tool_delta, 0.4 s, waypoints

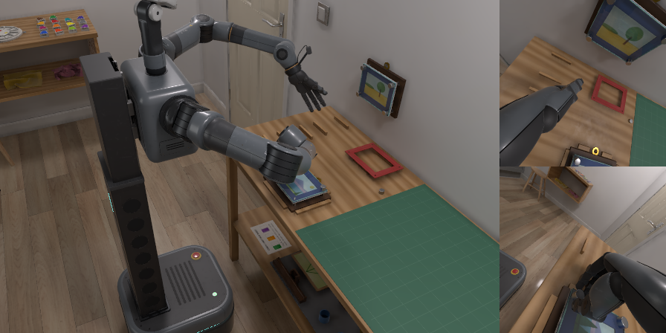R 88 1009 1292, 0 100 0, -35 0 94, 14, tips 17 29 124, 25 61 124, 6 56 124, -14 42 56. L 248 838 1469, 29 50 -82, -45 -68 -57, 27, tips 58 -103 74, 33 -140 101, 6 -153 101, -22 -144 97. Base. Camera 1867, 0 61 79, 100 0 0

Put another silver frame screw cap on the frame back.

R500499501500500410514t500495500i501509500m500514500r500499505 L500500500500500500499t500500500i501497496m500501501r500500500 B500500500
